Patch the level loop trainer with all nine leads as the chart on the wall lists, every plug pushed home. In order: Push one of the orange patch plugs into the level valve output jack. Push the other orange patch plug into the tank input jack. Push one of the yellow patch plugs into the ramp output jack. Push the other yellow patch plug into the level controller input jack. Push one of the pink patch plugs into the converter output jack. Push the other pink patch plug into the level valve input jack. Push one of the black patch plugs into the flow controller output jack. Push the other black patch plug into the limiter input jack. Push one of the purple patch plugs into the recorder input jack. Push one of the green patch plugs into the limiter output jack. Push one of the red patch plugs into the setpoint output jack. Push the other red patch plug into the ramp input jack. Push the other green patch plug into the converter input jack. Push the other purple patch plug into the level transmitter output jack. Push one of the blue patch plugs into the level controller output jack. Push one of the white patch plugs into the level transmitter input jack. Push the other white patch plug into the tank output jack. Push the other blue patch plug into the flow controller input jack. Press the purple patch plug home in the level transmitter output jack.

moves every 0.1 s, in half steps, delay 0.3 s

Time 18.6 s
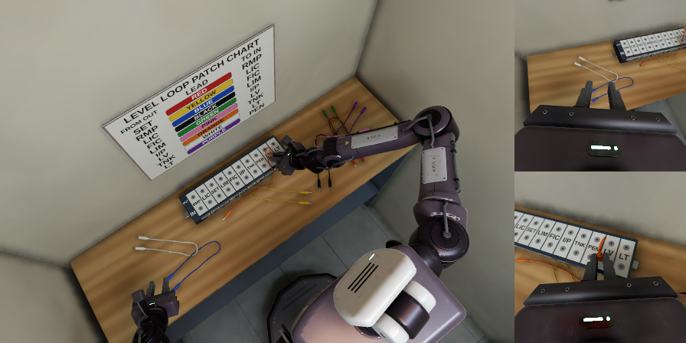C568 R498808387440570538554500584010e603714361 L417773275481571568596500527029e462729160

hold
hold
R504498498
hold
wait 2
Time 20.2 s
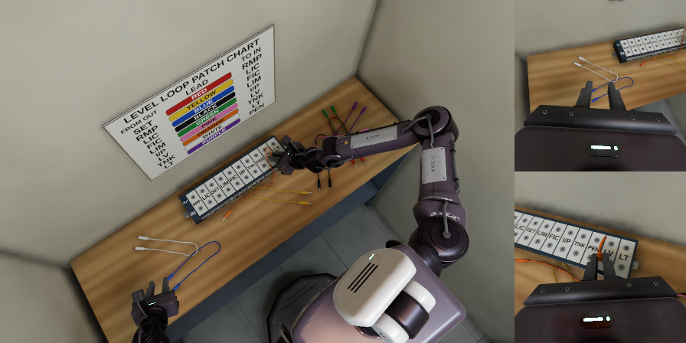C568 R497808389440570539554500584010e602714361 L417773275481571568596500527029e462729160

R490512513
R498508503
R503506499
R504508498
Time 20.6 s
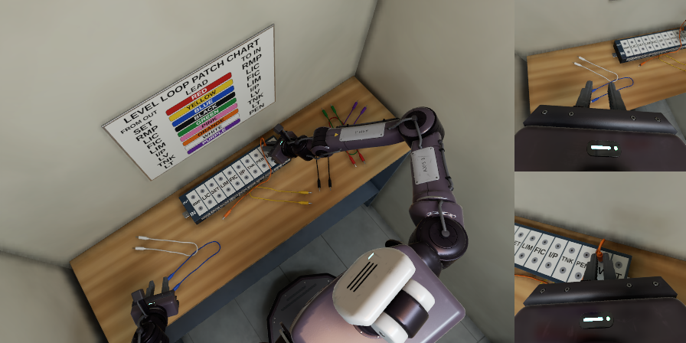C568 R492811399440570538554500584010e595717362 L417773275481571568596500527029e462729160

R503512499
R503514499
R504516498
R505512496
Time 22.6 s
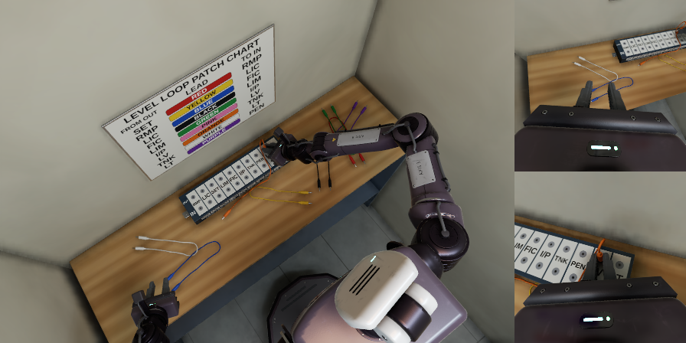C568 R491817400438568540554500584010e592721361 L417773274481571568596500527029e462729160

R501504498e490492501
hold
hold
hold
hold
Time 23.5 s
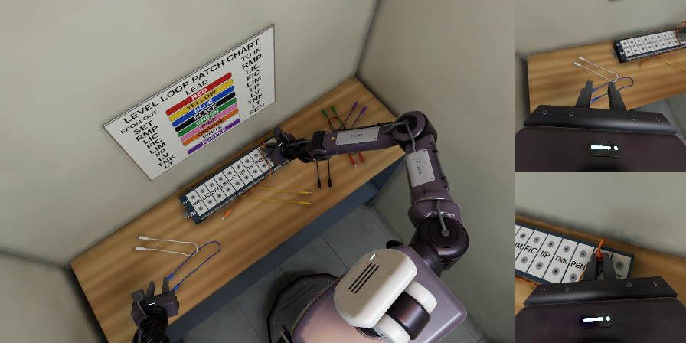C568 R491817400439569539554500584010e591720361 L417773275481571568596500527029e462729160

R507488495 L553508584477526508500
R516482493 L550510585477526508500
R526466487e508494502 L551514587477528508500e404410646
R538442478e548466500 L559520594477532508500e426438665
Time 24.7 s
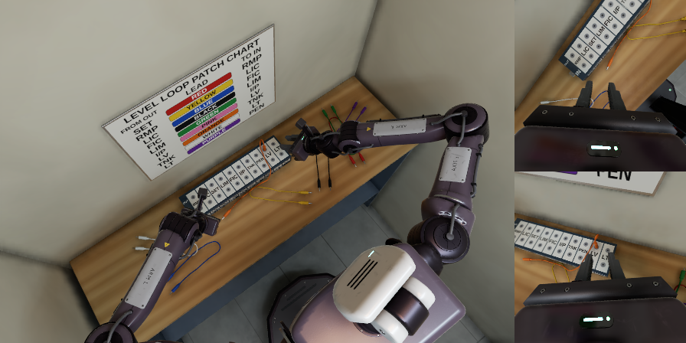C568 R509792393440570539554500584029e621706355 L446787325502593537594511468029e423695238

R597430512 L509574512490524497500
R600444511499502497500 L503550502497512498500
R594472513 L499528497500504500500
R579514511e530524453 L498512496
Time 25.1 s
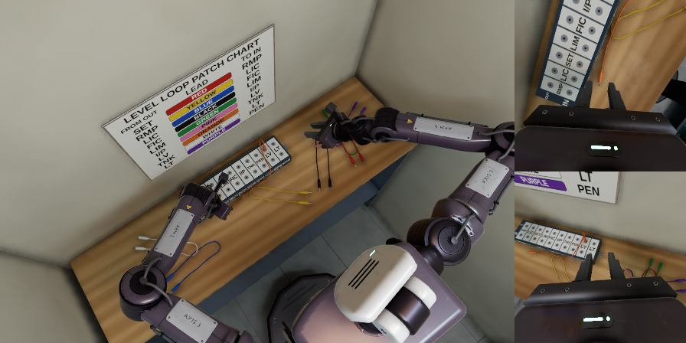C568 R532773396440570540556500583029e642705340 L456808340512598518579501439029e433704263

R558538508
R535534507500502500500
R521522500
R508508498
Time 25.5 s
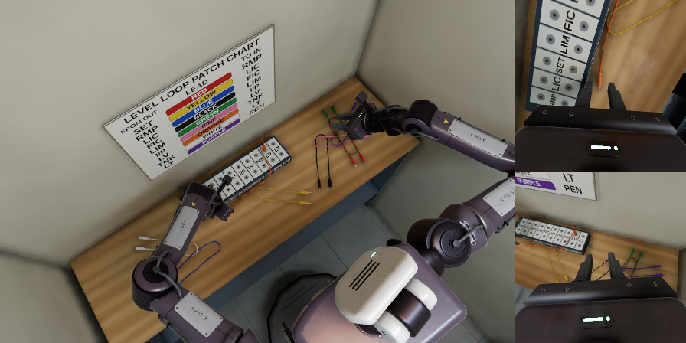C568 R552768398441571540556500583029e653710326 L456816340514598515576500435029e435708266

R504502498
hold
L499500497
hold
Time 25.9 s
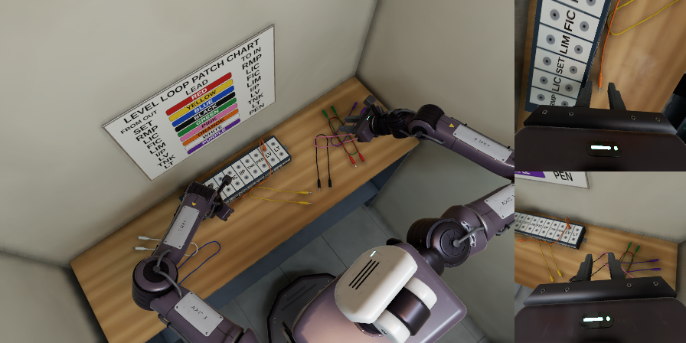C568 R557773399442571540557500582029e654712322 L456816341514598515576500435029e435708266

hold
L500498496500502500500
hold
R497496494 L499498497500500500500
hold
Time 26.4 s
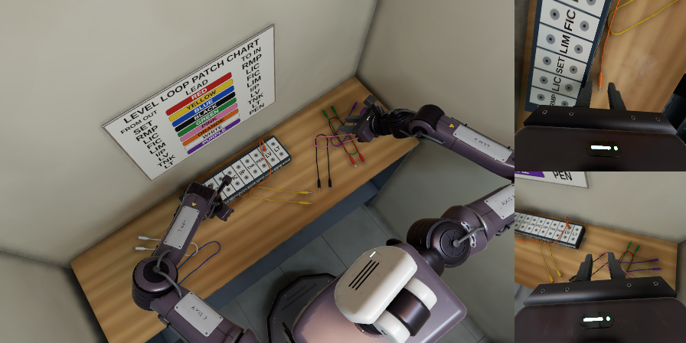C568 R557774399442571540557500582029e654712322 L456816341514598516576500435029e435708266

R498498496
hold
hold
L501518494500498500493
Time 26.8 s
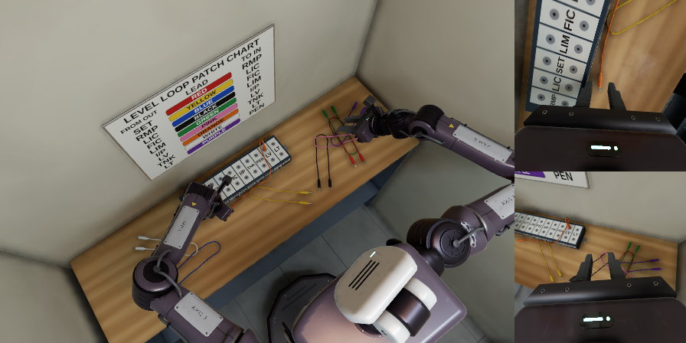C568 R557773399442571540557500582029e654712322 L456816341514598515575500434029e435708267

L501540491502496501500
L500554493502496501500
L500554496
L500544496500498500500
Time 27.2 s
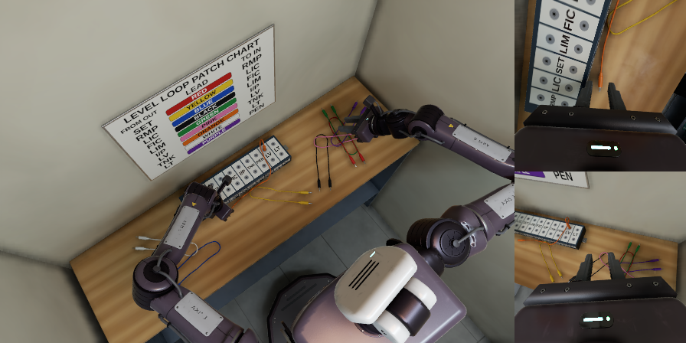C568 R557773399442571540557500582029e654712323 L456818340514598515576499435029e435709267

L499528497
L499512497
hold
L499504497500500500478
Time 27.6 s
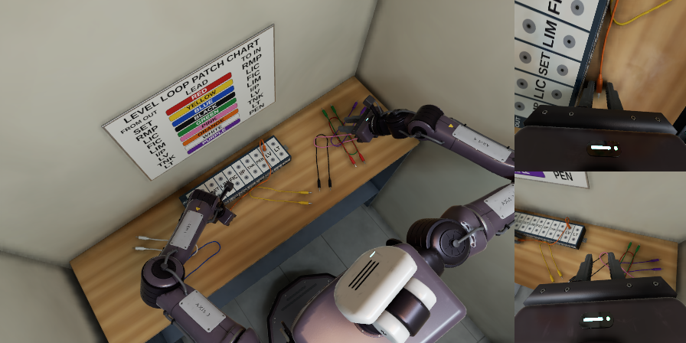C568 R557773399442571540557500582029e654712323 L456829340513598516577500436022e437716268

hold
hold
hold
hold
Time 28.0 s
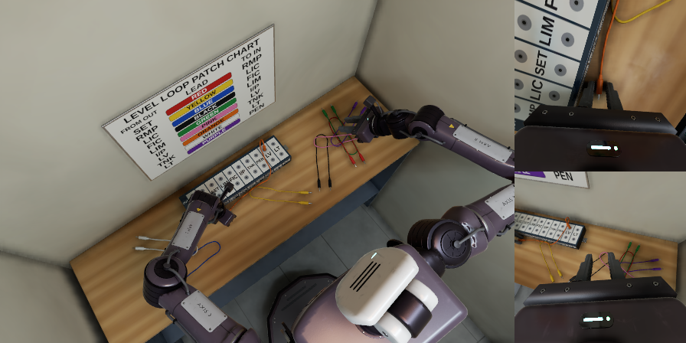C568 R557773399442571540557500582029e654711323 L456830340513598516577500437022e438717269

hold
hold
hold
hold
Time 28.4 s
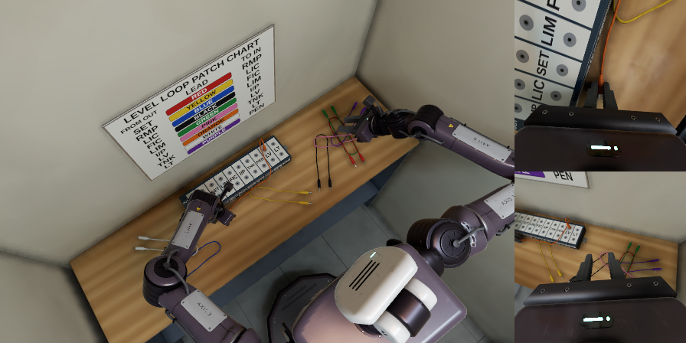C568 R557773399442571540557500582029e654711323 L456830340513598516577500437009e438717269

L504488498
L506470497500504500500
L516446500501522503500
L532438500498542503500
L546446504497562505500
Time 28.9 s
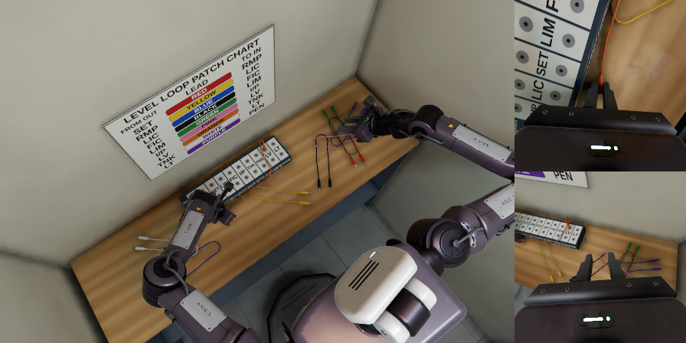C568 R557774399442571540557500582029e654712323 L456829340513598516577500436009e438717269

L554462503495574504500
L558478503496578502500
L561494505498578499500
L560512504499578497500
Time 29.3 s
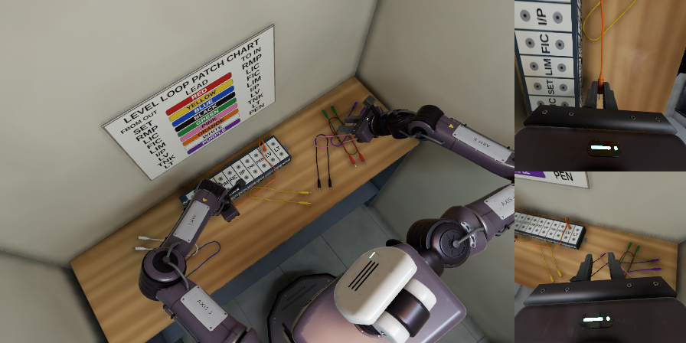C568 R557773399442571540557500582029e654712323 L464817341515598510549501413009e439707272

L552528502500578496500
L541544501500568496500
L531554499500554496500
L517548498500532496500
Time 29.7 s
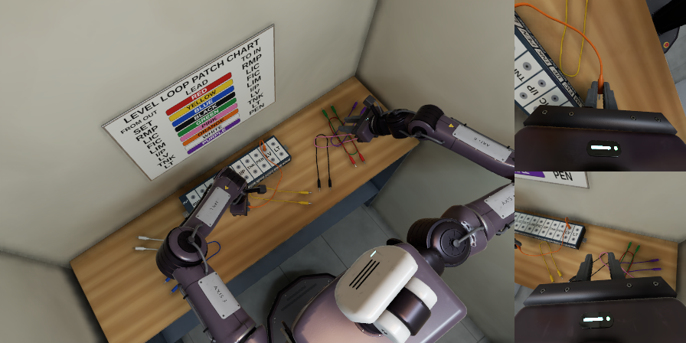C568 R557773399442571540557500582029e654712323 L477818342517598498491500400009e450703282

L505534499
L501518498
L499506497502500501515
L500500496
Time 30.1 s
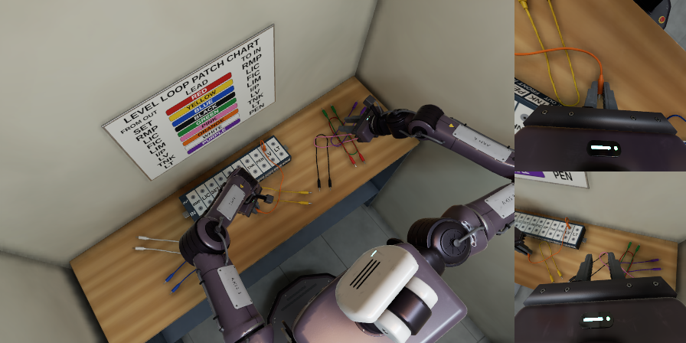C568 R557773399442571540557500582029e654712323 L483828343519598491458500409009e461710289

hold
hold
hold
hold
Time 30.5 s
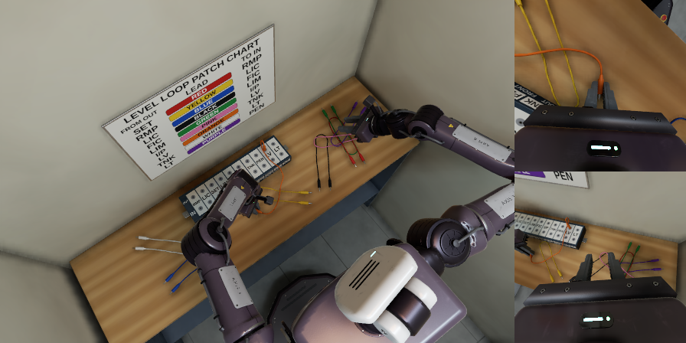C568 R557773399442571540557500582029e654712323 L483830343519598492458500409009e461712289

L499496497500500500497
L499484497
L500470496500500500505
L500452496
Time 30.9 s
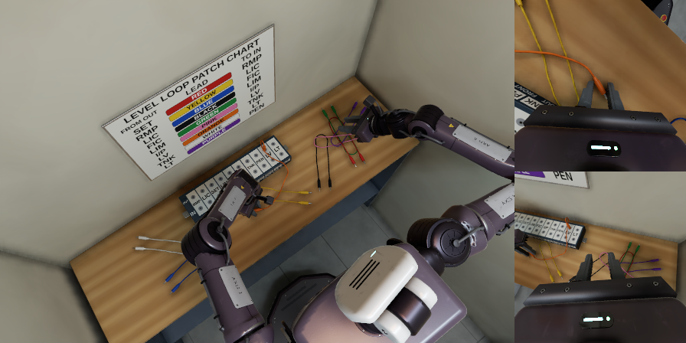C568 R557773399442571540557500582029e654712323 L483830343519598492458500409024e461712289

L499442497
L499450497
L499468495
L499482497
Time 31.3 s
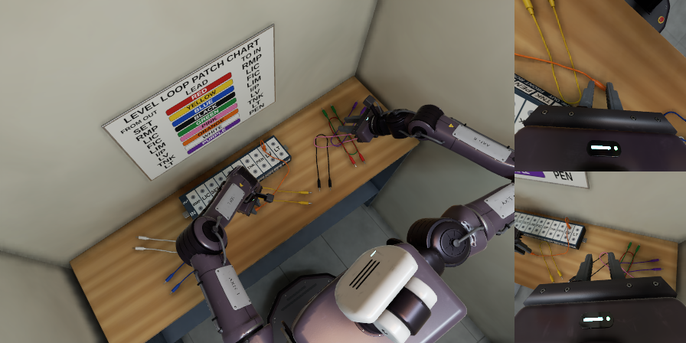C568 R557773399442571540557500582029e654712323 L483822343518598492458500409021e460707288

hold
hold
hold
hold
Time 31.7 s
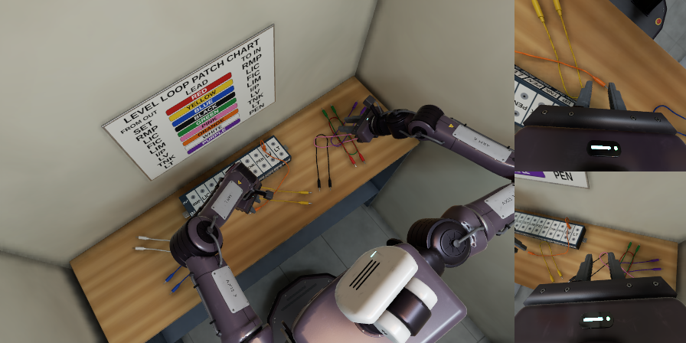C568 R557773399442571540557500582029e654712323 L483816343519598492458500409029e458701287

hold
hold
L497500494
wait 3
R488498489495502501500 L488492489503496499500
R472498477488506505500 L474482478505488499500
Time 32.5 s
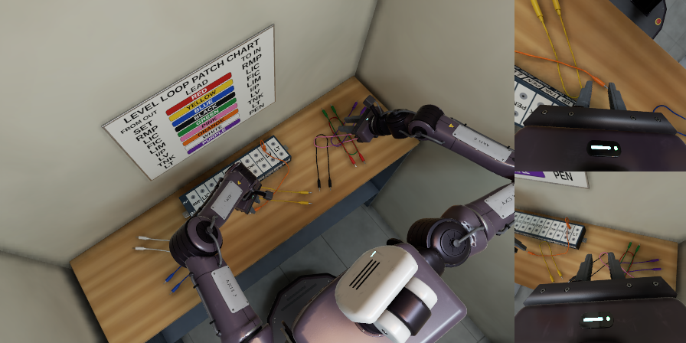C568 R557773399442571540557500582029e654712323 L483816342519598492458500409029e458701287

R448498458473514510500 L451468465511472497500
R427500442459524515500 L432458449516460496500
R414504432447530516500 L422446443519450490500
R410506427443532515500 L419440440521446487500e409472362
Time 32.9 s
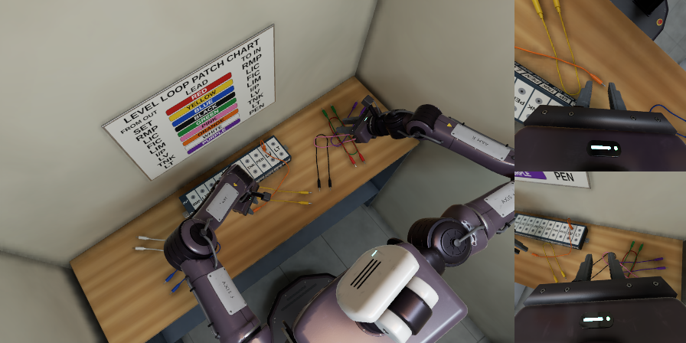C568 R554774397441571538559505581029e653711324 L480815341519598494462502408029e453699284

R411508430441534514500 L418438439522444482500e426480349
R414512432440536512500 L418436439521444480500
R415516430439536506500e421474565 L418436441520446477500
R414518429440536504500e418478561 L417438440519448474500
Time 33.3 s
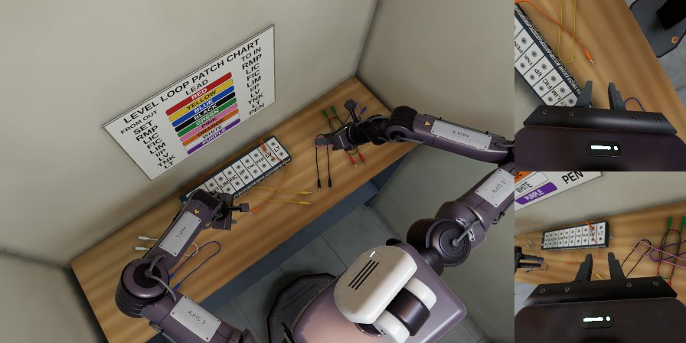C568 R536775384439576523571539559029e646706336 L464804330524596516497517401029e432692259

R413522434441536503500e411490555 L418438439520450470500e499548333
R414528432440536500500e409500549 L417438440521452468500e518572342
R418532434440536496500 L411440435518452464500
R421540436440536493500 L409440434519454463500
